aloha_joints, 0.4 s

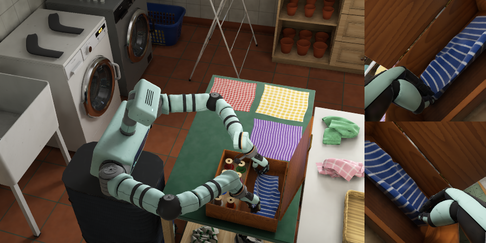R joints 114 51 -94 87 -132 71 -126, 679 -103 52, 1 1 -100, 100 -3 1, 0, tips 13 41 103, 17 52 105, 3 47 105. L joints 96 48 -67 86 80 -86 87, 684 104 42, 1 0 -100, -100 1 -1, 0, tips 12 -31 103, 18 -39 104, 5 -43 103. Torso joints 115. Base. Camera 761 -1132 1550, -24 68 -69, 96 29 -5
[1.673, 0.832, -1.174, 1.501, 1.390, -1.506, 1.526, 0.00, 0.012, -0.031, 0.103, 0.018, -0.039, 0.104, 0.005, -0.043, 0.103, 1.995, 0.886, -1.642, 1.527, -2.305, 1.237, -2.196, 0.00, 0.013, 0.041, 0.103, 0.017, 0.052, 0.105, 0.003, 0.047, 0.105, 0.115, 0.000, 0.000, 0.000]

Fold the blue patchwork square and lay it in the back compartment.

[1.653, 0.850, -1.180, 1.555, 1.384, -1.515, 1.566, 0.00, 0.018, -0.063, 0.085, 0.013, -0.015, 0.089, 0.004, -0.037, 0.099, 1.990, 0.897, -1.653, 1.578, -2.328, 1.248, -2.159, 0.00, 0.016, 0.063, 0.090, 0.017, 0.037, 0.099, 0.004, 0.039, 0.101, 0.115, 0.000, 0.000, 0.000]
